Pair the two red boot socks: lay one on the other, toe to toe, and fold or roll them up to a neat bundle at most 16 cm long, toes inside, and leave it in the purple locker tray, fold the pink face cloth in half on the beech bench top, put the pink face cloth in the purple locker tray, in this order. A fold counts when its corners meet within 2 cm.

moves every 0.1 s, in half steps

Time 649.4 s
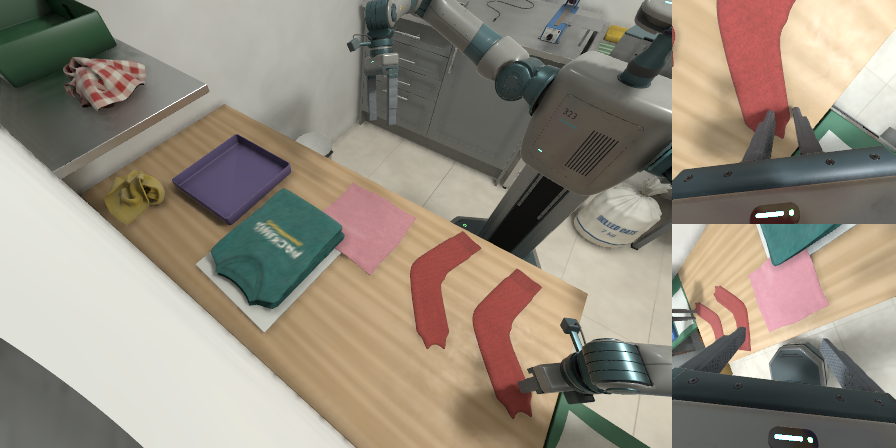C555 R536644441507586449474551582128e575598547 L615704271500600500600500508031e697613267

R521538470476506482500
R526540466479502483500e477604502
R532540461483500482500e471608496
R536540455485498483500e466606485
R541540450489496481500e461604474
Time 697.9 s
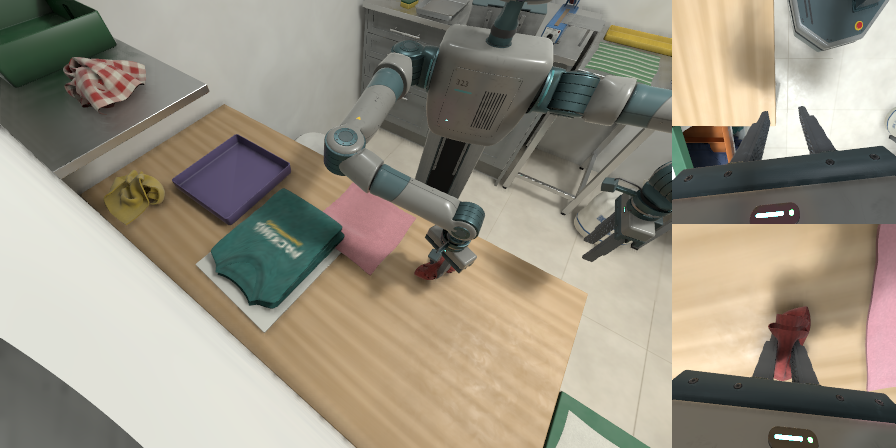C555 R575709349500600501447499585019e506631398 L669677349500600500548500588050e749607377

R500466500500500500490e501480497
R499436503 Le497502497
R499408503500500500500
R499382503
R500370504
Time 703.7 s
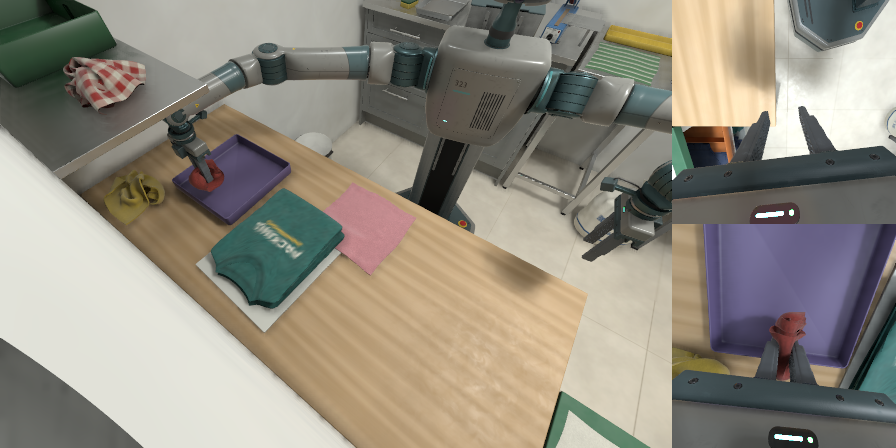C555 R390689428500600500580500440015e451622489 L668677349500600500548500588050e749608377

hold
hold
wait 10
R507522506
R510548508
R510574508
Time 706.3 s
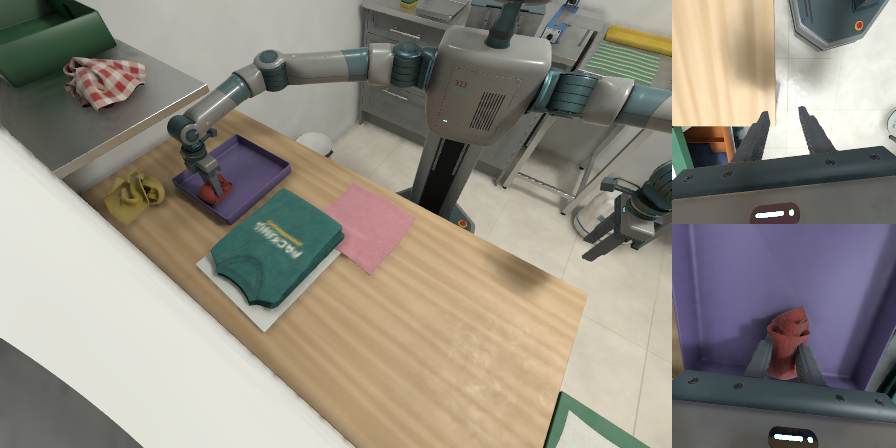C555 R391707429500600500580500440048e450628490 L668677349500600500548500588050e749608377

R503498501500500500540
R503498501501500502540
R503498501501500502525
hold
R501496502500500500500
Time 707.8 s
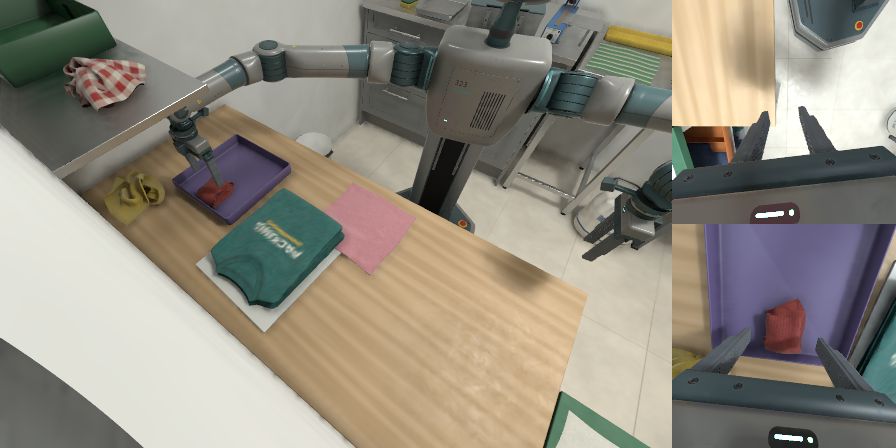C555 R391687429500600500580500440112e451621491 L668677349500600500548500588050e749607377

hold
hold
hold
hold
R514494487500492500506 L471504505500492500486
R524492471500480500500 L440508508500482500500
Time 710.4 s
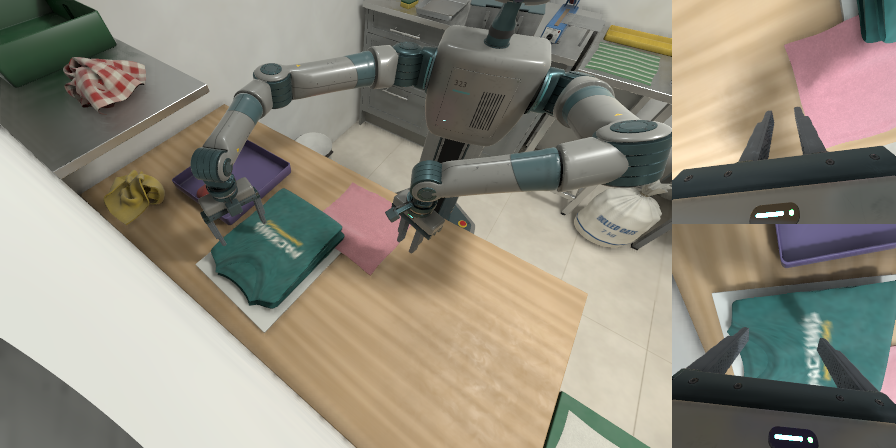C555 R433686370500600500580500561118e458619452 L549689361501600501436500577036e628594352

R542532448500460500500 L406572511499462503500
R530532464500468500500 L439572506499470503500
R518522481500480500500 L470550503
L489526501
R505502497
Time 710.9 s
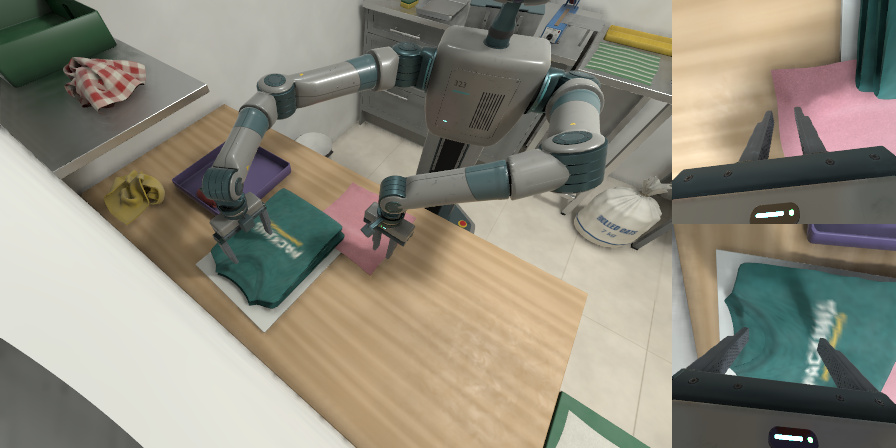C555 R439691362500600501566500576118e461622445 L535701362501600501423500564036e615602356

hold
hold
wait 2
L504498500
L506498499
hold
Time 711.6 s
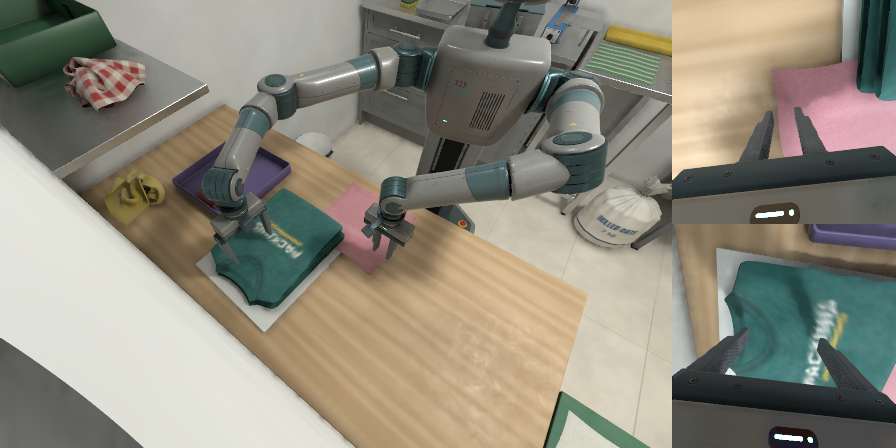C555 R439692362500600500565500576118e461622445 L535701362500600500423500563036e615603356

hold
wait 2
R503500503 L503500501
R503504503 L503504501
R503508503 L503508501
R503512501 L503512501
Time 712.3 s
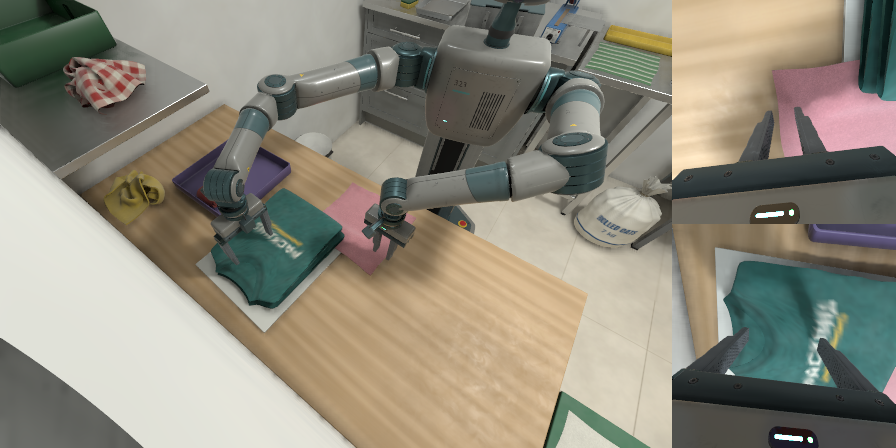C555 R439693362500600500565500576118e461622445 L536702362500600500423500563036e615603356

R503512501 L504512500
R503514501 L504510500
R503512501 L503506501
R503514503 L503504501
R503512503
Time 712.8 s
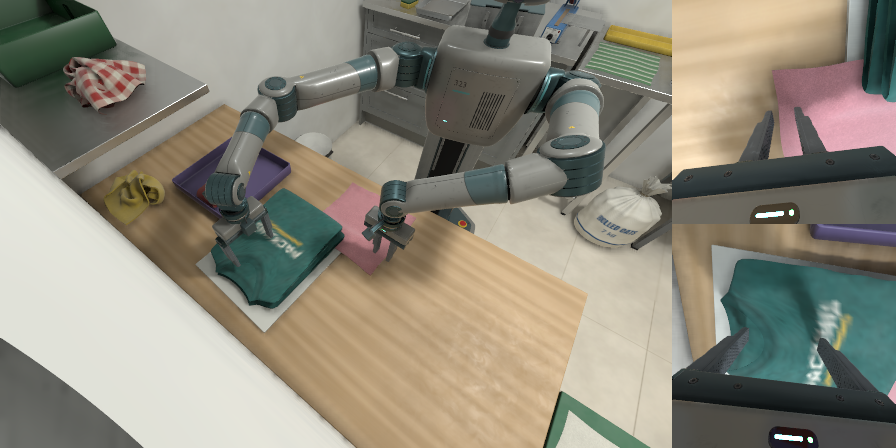C555 R439696362500600500565500576118e461624445 L536704362500600500423500563036e615604356

R503514503 L503502501
R503512501 L503502501
R503512501 L503504501
R503512501
R503496501 L503498501
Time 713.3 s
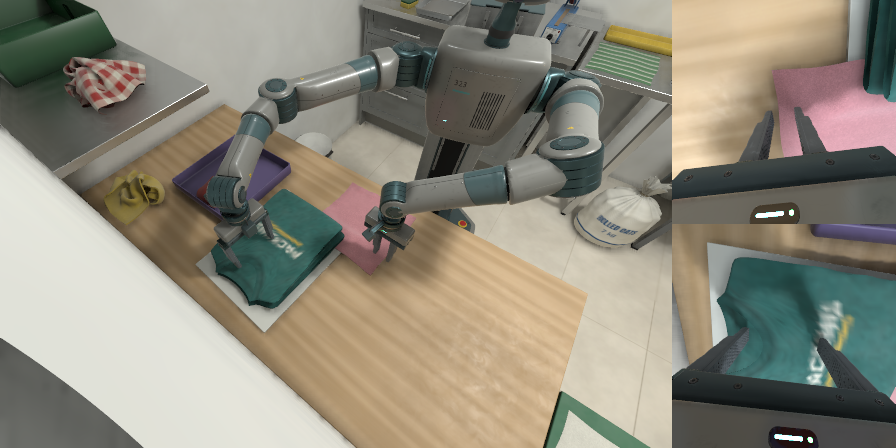C555 R439698363500600501565499576118e461625444 L536705362500600500423500563036e615605356

hold
hold
hold
hold
hold
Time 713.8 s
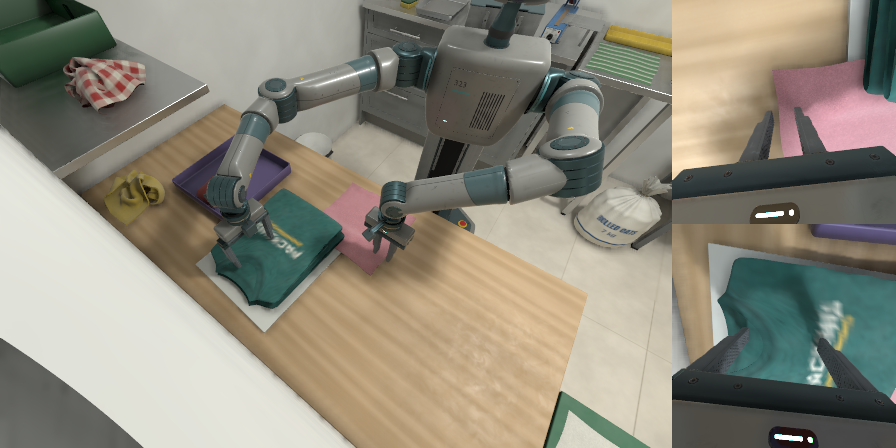C555 R439697362500600500565500576118e461625445 L536705362500600500423500563036e615605356

R503510501 L501506502
R503520501 L501516502
R503520501 L499524503
L500528500
L500520500
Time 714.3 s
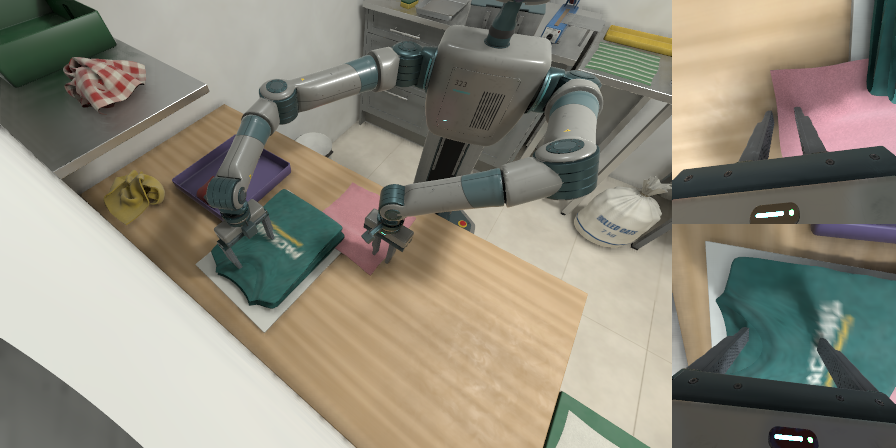C555 R439699362501600501565499576118e462626444 L536709362500600500423500563036e614607356

hold
hold
hold
L502504499500500500464
hold
hold
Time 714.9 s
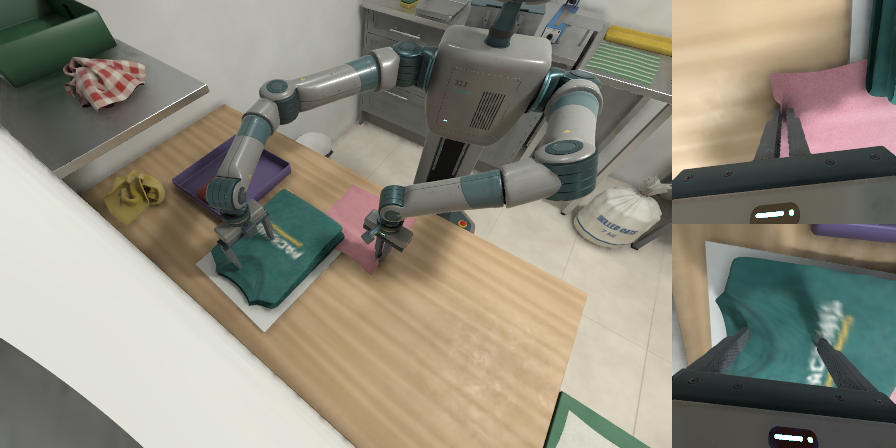C555 R439699362501600501565499576118e462626444 L535709362499600501423499564005e614608355

L505506497
hold
hold
L517500479499502498500
L528498461499504498500
L540496439499506498500
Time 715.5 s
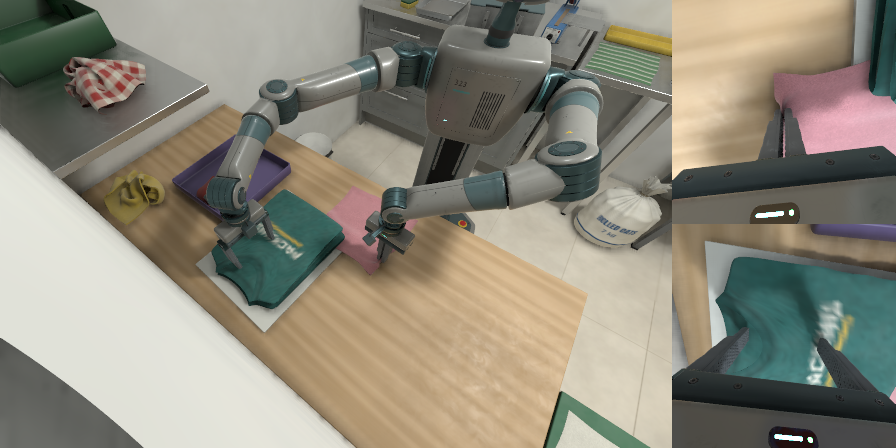C555 R439699362501600500566499575118e462626444 L537708359499600501424498565005e615608355

R501512502499498503500 L547496430499508498500
L549496424497510497500
L551496424497510497500
L551498424497510497500
L549498424499510498500
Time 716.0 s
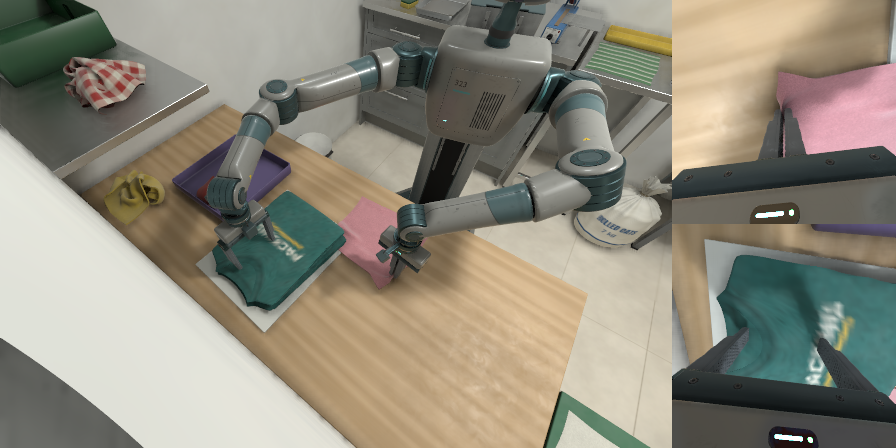C555 R439699362501600500567499575118e462626444 L545708346499600501428499570005e624609350

L549500424499510498500
L549498424499510498500
L549498424497510499500
L549498424497510499500
L548498423497510499500
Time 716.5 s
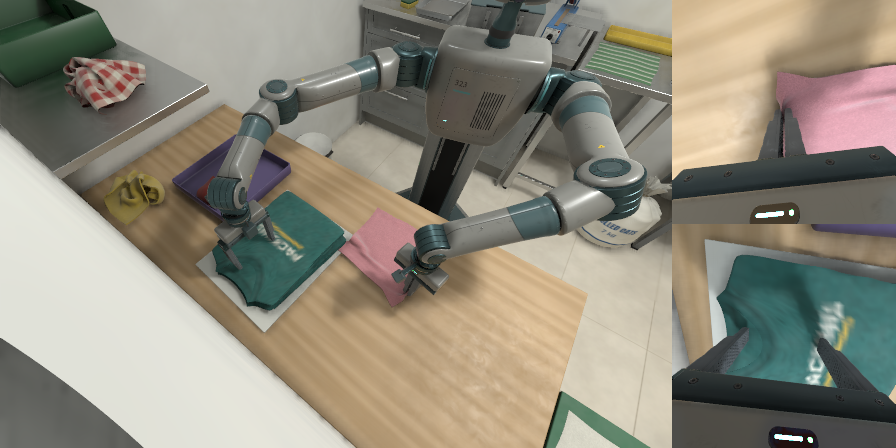C555 R439699362501600500566500575118e462626444 L554708332499600501433499574005e632611346

L547498425499510498500
L547498425499512498500
L544498429499512498500
L540498435
L531498448498508501500
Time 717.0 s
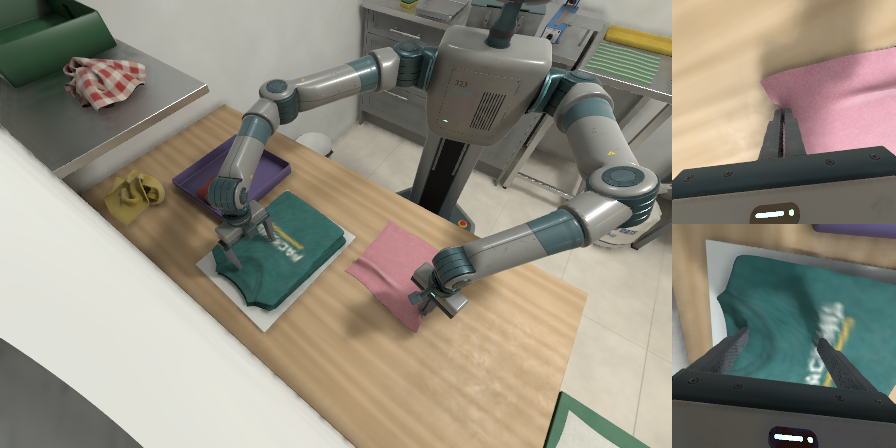C555 R439699362500600500566500575117e461626444 L562708318500600501438500579005e638613344

L522498466
hold
L506500493500502500500
hold
L501500502
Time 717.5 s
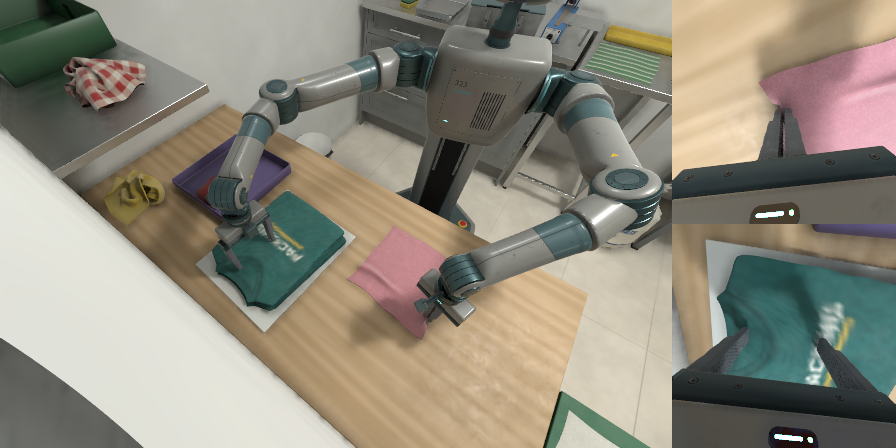C555 R439699362500600500566500575117e461626444 L564708314500600500440500580005e640614343

hold
hold
L501498502
hold
L499498503
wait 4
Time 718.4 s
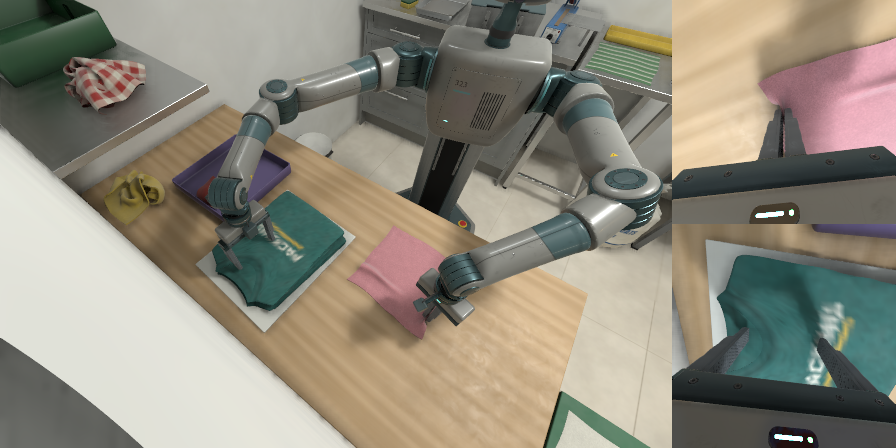C555 R439699362500600500566500575117e461626444 L564708315500600500440500580005e640614343

R499510507501498502460 L501498502500500500524
R499510507501498502460
R500512504500498500460
R498512501500498500460
R501510502500498500460
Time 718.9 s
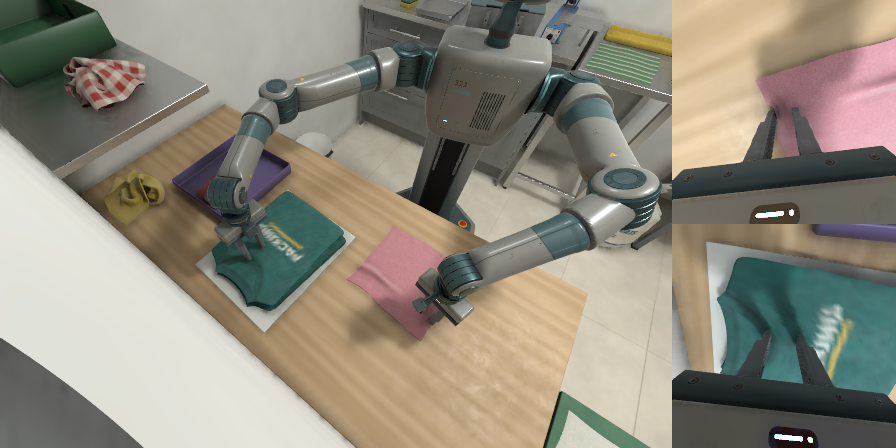C555 R439699362500600500565500576034e461626445 L563708315500600500440500580029e640614343

R503512503500498500485
R503512503500500500500 L503498501
hold
R501496502 L502486499
R503474501 L502462499
R516448497500508500500 L507438506e506460504
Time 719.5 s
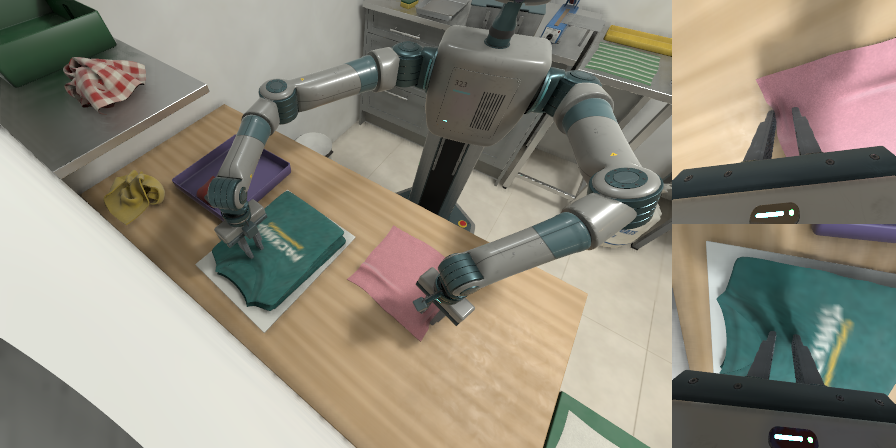C555 R439699362500600500565500576028e461626445 L564706315500600500440500580029e640613343

R540426490500522500500 L518424516500498500500
R573424482498540501500 L531428530500496500500
R605440474500556500500 L544442539500492500500
R625460464500568500500 L550462545500492500500
R634478462500574500500 L553478548500490500500
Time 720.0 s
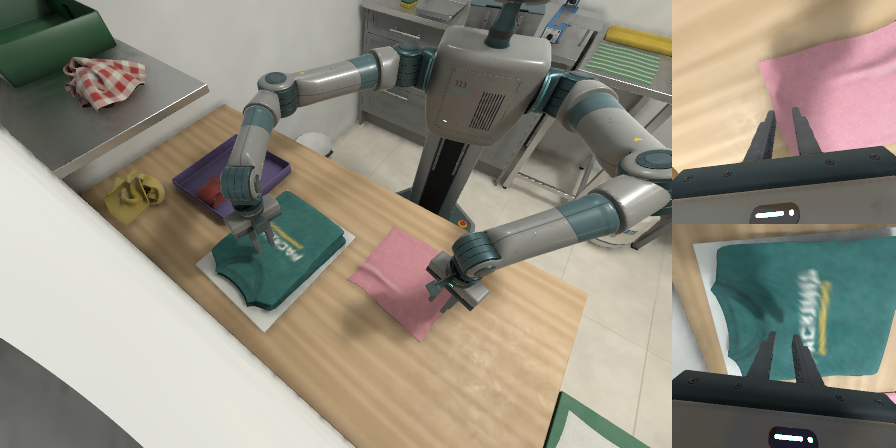C555 R452687359500600500583500556028e462620444 L569694320500600500437500578029e648602343

R638488460500578500500 L554488550500490500500
R639494462500578500500e527490450 L555494552502490499500
R641496461499580498500 L556496554502490499500
R641498461499578498500 L557498553502490499500
R641502461499580498500 L555500552500490500500
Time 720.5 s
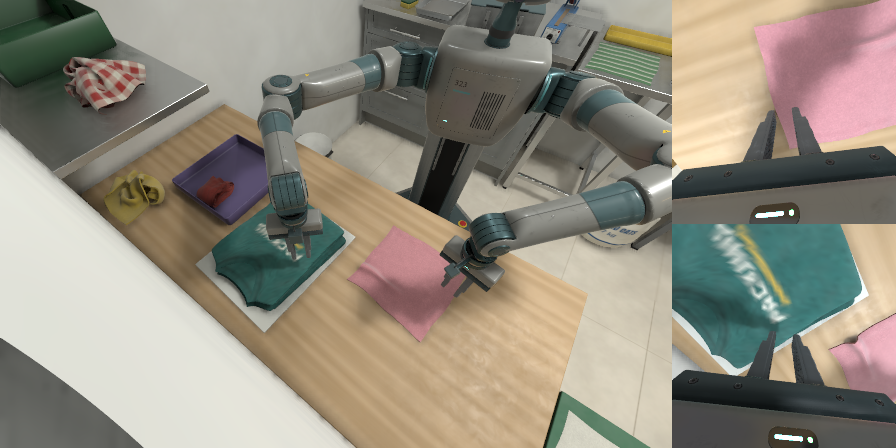C555 R479686351499600500600501507028e467618436 L579693329500600500432500574029e658597343

R641504461500578500500 L555500552500490500500
R638512460500578500500 L555504552502490499500
R636524461500576500500 L554510550502490499500
R626542463499574498500 L551520547502492499500
R617558468499566498500 L545530545500492500500e526504499
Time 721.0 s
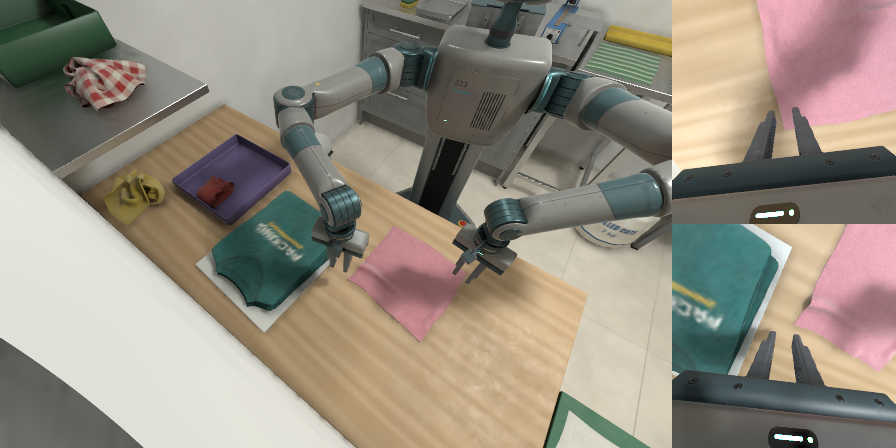C555 R505689343499600500590501456028e476619423 L589694339500600500428500569029e668594343

R594568474499554498500 L537536536500494500500e519508498
R569572483500538500500 L526538528
R541558490500524500500 L517532517
hold
L504508505
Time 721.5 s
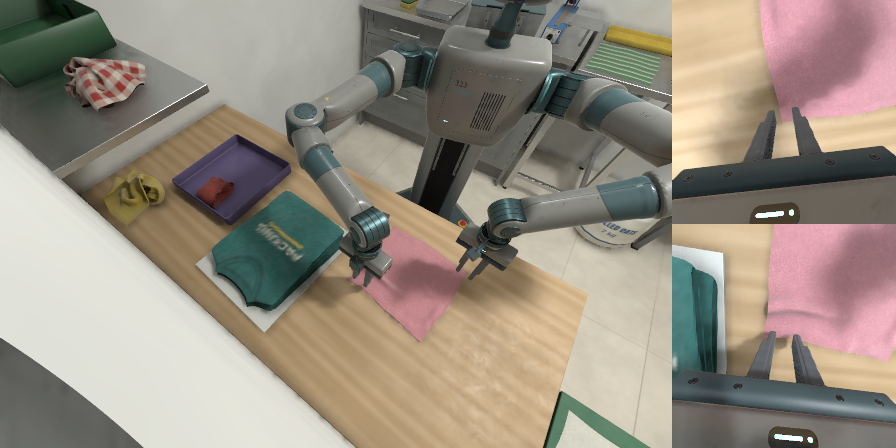C555 R519702339500600501575501434028e482625416 L594701344500600500426500567029e670596343

L503502503500498500500
R501500502
hold
L501498502
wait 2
R499498503
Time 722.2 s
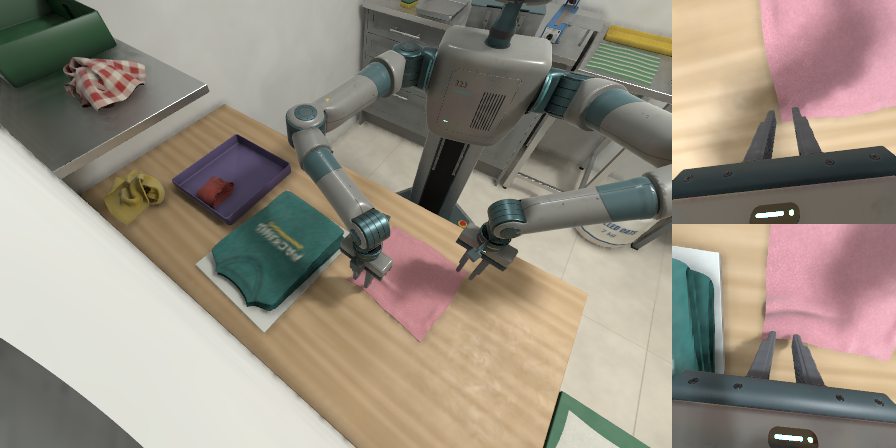C555 R519702339500600501575501434028e482626415 L594702344500600500425500566029e671596343

hold
hold
R503518505e502506499
R505536506
R506546508
R505540506
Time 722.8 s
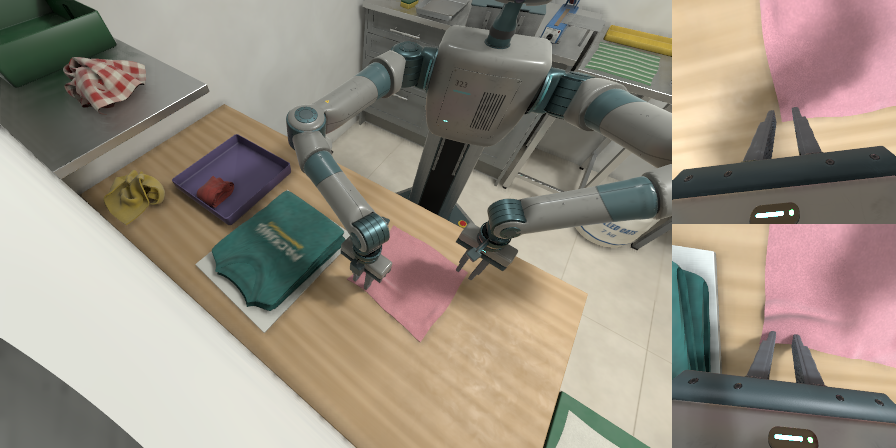C555 R519707340500600501575501434028e482627416 L594702344500600500425500566029e670596343

R502526504
R500512500
R492506493
R487506486
R480506481
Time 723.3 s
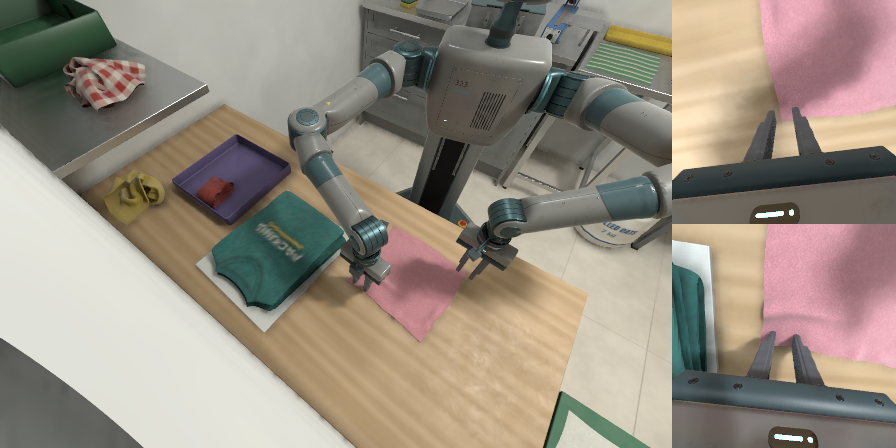C555 R518709339500600501575500434028e483629415 L594701344500600500425500566029e670596343

R479506479
R482500484
R489492490
R497476493
R508456490
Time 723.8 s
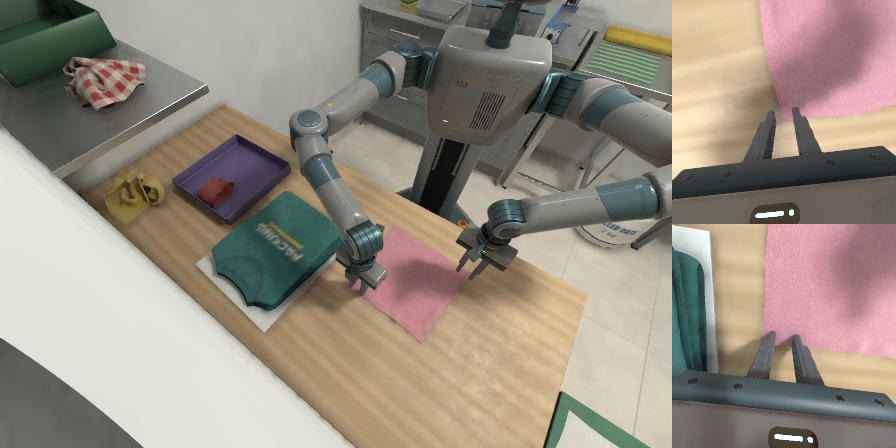C555 R516708336500600501575501434028e484629414 L594702344500600500425500566029e670596343

R529438478
R553430462
R578436444
R595448429
R605462418
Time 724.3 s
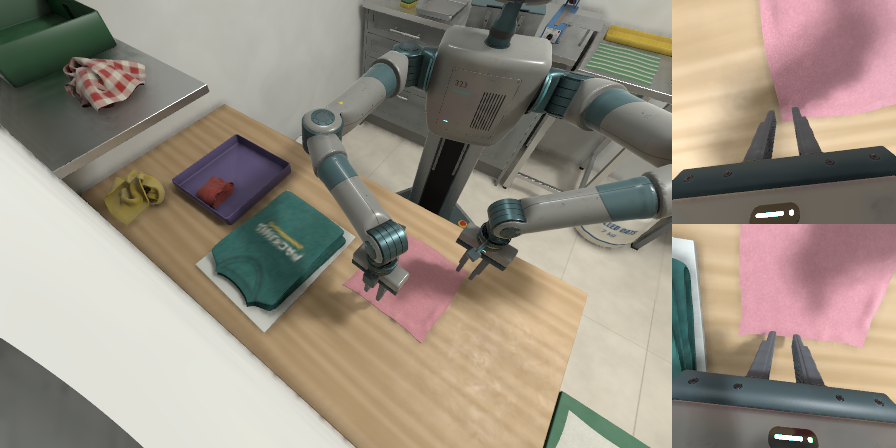C555 R526697328500600501575500434028e493623406 L594701344500600500425500566029e670596343

R613476415
R616490413
R615502416
R607516422
R593528430
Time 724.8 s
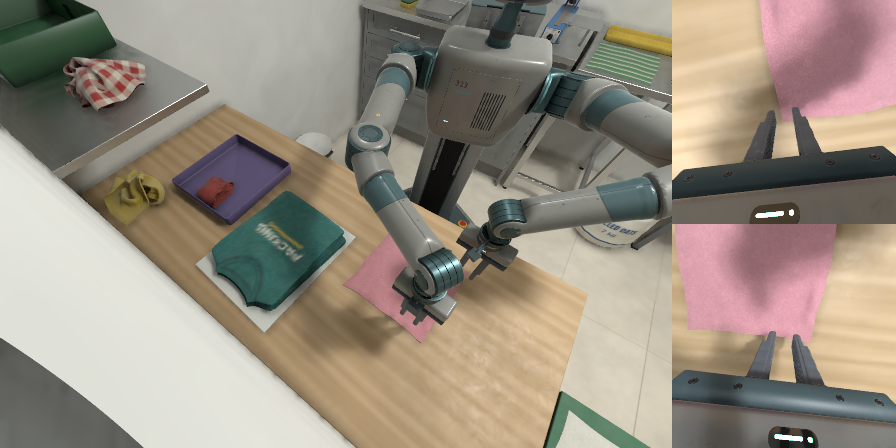C555 R550696309500600502575501434028e520623391 L594702344500600500425500566029e670596343

R570536448
R546540466
R524532485
hold
hold
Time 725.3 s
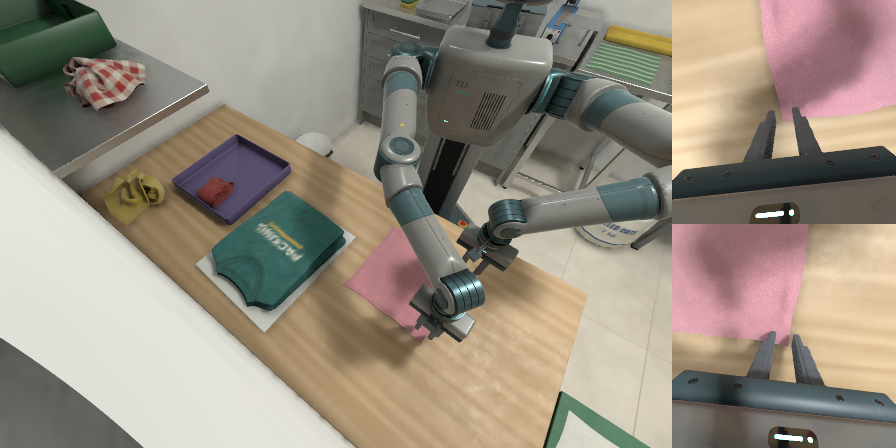C555 R558702303500600501575501434028e538628386 L594702344500600500425500566029e670596343

hold
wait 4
R498496505
hold
hold
R500522504500498500500 L500522504500498500500
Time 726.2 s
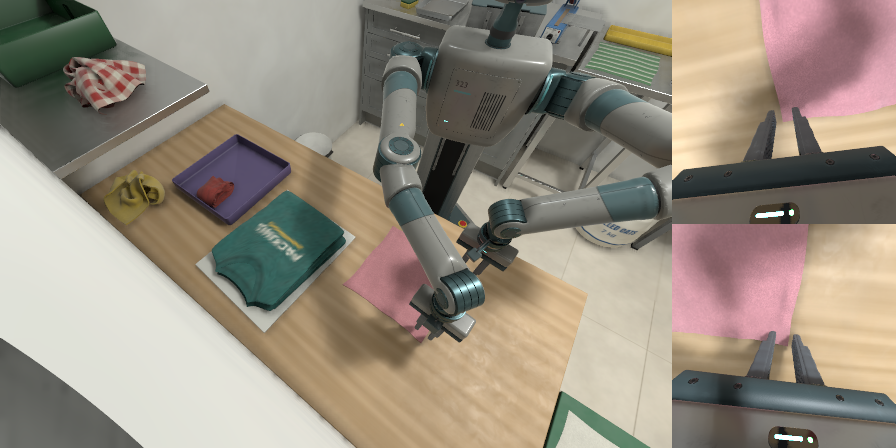C555 R558702303500600501575501434028e538628386 L594702344500600500425500566029e671596343

R501542502500496500500 L500542504
R502552504 L500552504500496500500
R501542502 L499540503500498500500
R499522503 L499524503
hold
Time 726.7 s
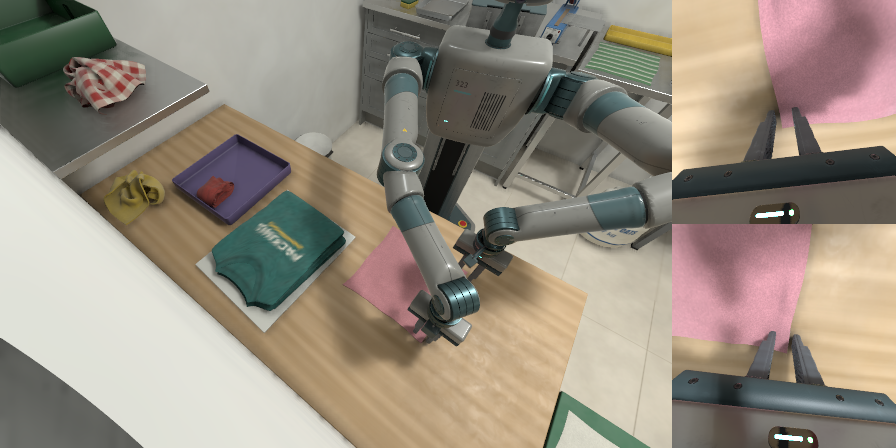C555 R558709303500600501576501435028e541633386 L595709344500600500424500565028e669601342

hold
hold
R500506504499500498472 L500506504500500500472
hold
hold
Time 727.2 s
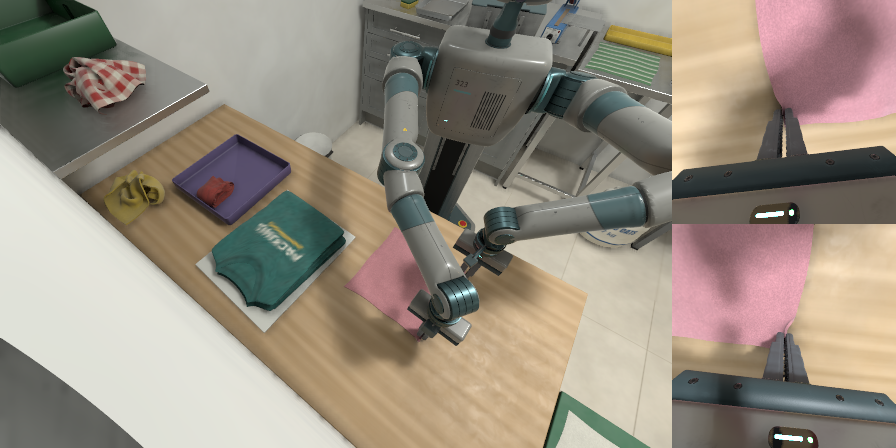C555 R558709303500600500576500435003e541633386 L594709345499600500424499565005e669601342

R500506504
hold
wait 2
R495482509 L494482507
R487454515 L488454512
R472420526 L472420524e480452514
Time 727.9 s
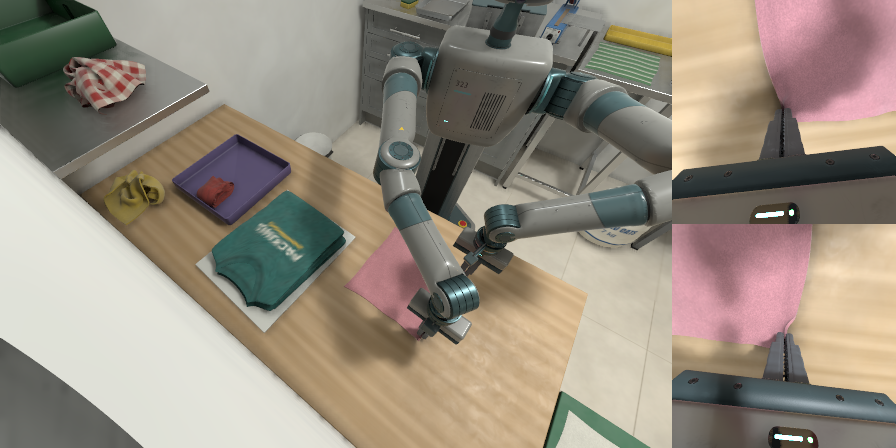C555 R558708303500600500576500435003e538632386 L594707345499600500424499565003e669600342

R455394541 L456396538e469436519
R437388558 L437390558e447434523
R417400574 L419402573e426442526
R401428586 L403430585
R392460594 L393462592
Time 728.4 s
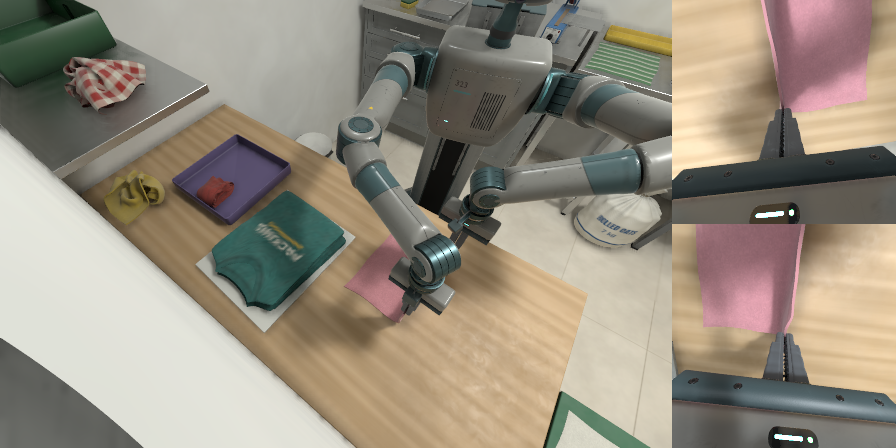C555 R545689313500600499576500435003e515620394 L582688355500600500424500565003e659587346

R390498595 L391500593
R398528589 L397528587
R415546574 L416546572
R438550555 L439548555
R463536535 L467536533
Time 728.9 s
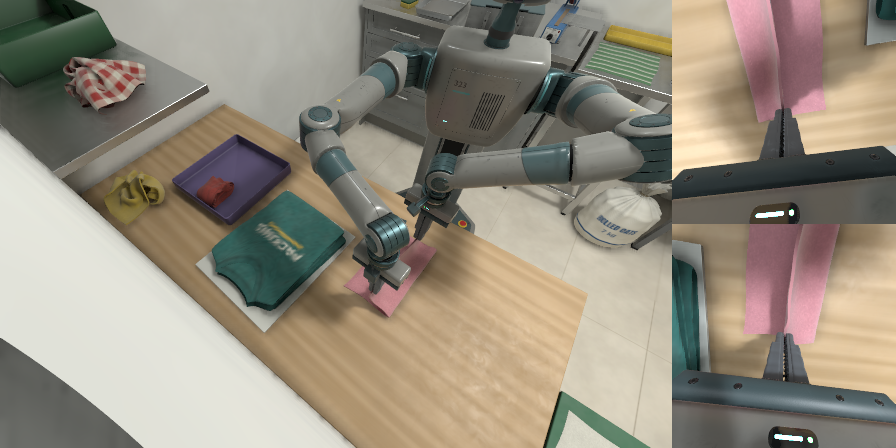C555 R525694329500600500576500435003e492621407 L562693371500600500424500565003e637589350

L486520517
hold
L501500502
hold
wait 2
R503498501
